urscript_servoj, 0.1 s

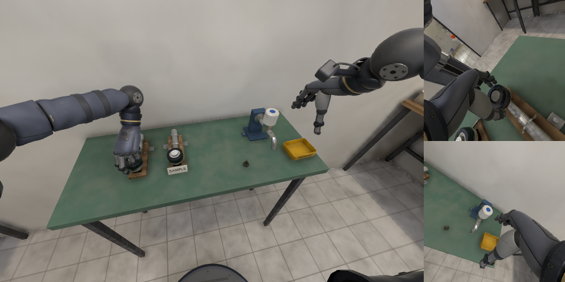R joints -5 120 15 124 93 -52 48, 467 -323 1103, 0 0 -100, 100 0 0, 96, tips 15 -12 123, 21 106 124, 4 106 125, -13 107 122, -28 104 102. L joints 95 29 -109 71 115 -109 -155, 513 229 923, 0 -1 -100, 96 -28 0, 66, tips 15 -6 124, 24 -87 125, 7 -87 126, -10 -40 66, -21 -39 59. Torso joints 674. Base. Camera 130 -10 1387, 69 -8 -72, -12 -99 0
servoj([-0.0951, 2.1005, 0.2565, 2.1613, 1.6179, -0.9077, 0.8396]) # right
rq_move(0) # right
set_thumb([0.015, -0.012, 0.123]) # right
set_index([0.021, 0.106, 0.124]) # right
set_middle([0.004, 0.106, 0.125]) # right
set_ring([-0.013, 0.107, 0.122]) # right
set_little([-0.028, 0.104, 0.102]) # right
servoj([1.6504, 0.5052, -1.8991, 1.2448, 2.0048, -1.9067, -2.7041]) # left
rq_move(79) # left
set_thumb([0.015, -0.006, 0.124]) # left
set_index([0.024, -0.087, 0.125]) # left
set_middle([0.007, -0.087, 0.126]) # left
set_ring([-0.010, -0.040, 0.066]) # left
set_little([-0.021, -0.039, 0.059]) # left
set_torso([0.674])
set_base([0.000, 0.000, 0.0000])

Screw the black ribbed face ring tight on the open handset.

servoj([-0.0938, 2.1015, 0.2572, 2.1620, 1.6182, -0.9084, 0.8406]) # right
servoj([1.6221, 0.5789, -1.8519, 1.2028, 2.1571, -1.8133, -2.3616]) # left
rq_move(78) # left
set_middle([0.007, -0.088, 0.126]) # left
set_ring([-0.010, -0.040, 0.065]) # left
set_little([-0.021, -0.039, 0.060]) # left
set_base([0.000, 0.000, 0.0004])
